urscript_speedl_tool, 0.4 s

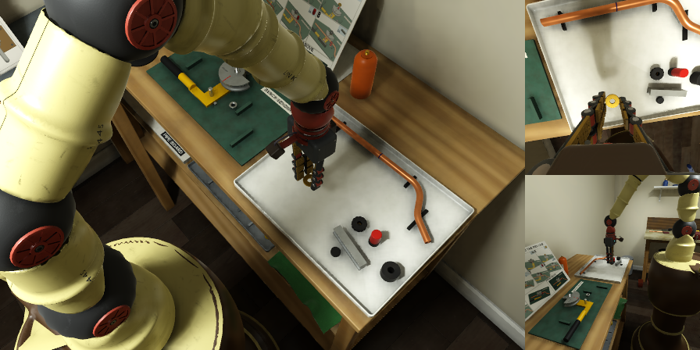R 44 844 482, 0 100 -2, 55 -2 -83, 28. Camera 943, -6 86 50, 100 7 0

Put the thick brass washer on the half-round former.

speedl(in_tool([0.050, -0.293, -0.001, -0.01, 0.01, -0.57]), a=5)
rq_move(254)
